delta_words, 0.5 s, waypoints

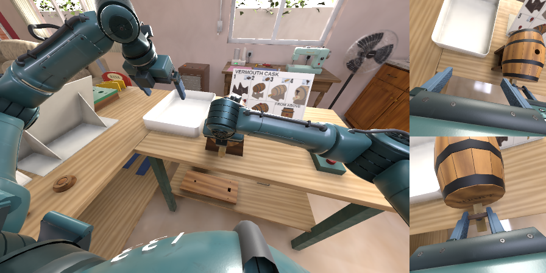R 69 320 365, 15 79 59, 97 0 -24, 39. L -126 179 418, 12 87 48, 97 0 -24, 110. Base. Camera 482, 0 65 76, 100 0 0

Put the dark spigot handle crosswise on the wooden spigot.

R down 18 close 39 B500500500
